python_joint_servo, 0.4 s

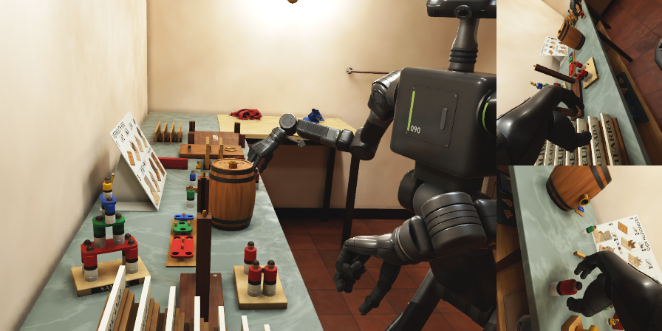R joints -26 39 57 84 78 -69 -80, 239 -667 77, 21 -27 -94, 91 41 8, 44, tips 15 17 125, 24 76 126, 6 76 126, -10 40 66, -22 39 60. L joints 51 57 -45 74 110 -73 -94, 518 341 182, 34 -10 -94, 3 99 -10, 42, tips 15 -18 125, 24 -75 125, 6 -76 126, -10 -40 66, -21 -40 59. Torso joints 388. Base. Camera 976 889 602, -39 -87 -28, -92 40 5
right.servo_j([-0.454, 0.675, 0.994, 1.463, 1.363, -1.203, -1.403])
right.gripper.move(0.044)
right.move_thumb(0.015, 0.017, 0.125)
right.move_index(0.024, 0.076, 0.126)
right.move_middle(0.006, 0.076, 0.126)
right.move_ring(-0.010, 0.040, 0.066)
right.move_little(-0.022, 0.039, 0.060)
left.servo_j([0.898, 0.992, -0.785, 1.290, 1.913, -1.279, -1.644])
left.gripper.move(0.042)
left.move_thumb(0.015, -0.018, 0.125)
left.move_index(0.024, -0.075, 0.125)
left.move_middle(0.006, -0.076, 0.126)
left.move_ring(-0.010, -0.040, 0.066)
left.move_little(-0.021, -0.040, 0.059)
torso.move(0.388)
base.move(0.000, 0.000, 0.000)

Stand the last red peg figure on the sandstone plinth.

right.servo_j([-0.437, 0.660, 0.969, 1.428, 1.359, -1.178, -1.443])
right.move_little(-0.021, 0.039, 0.059)
left.gripper.move(0.043)
left.move_thumb(0.015, -0.017, 0.125)
left.move_little(-0.021, -0.040, 0.060)
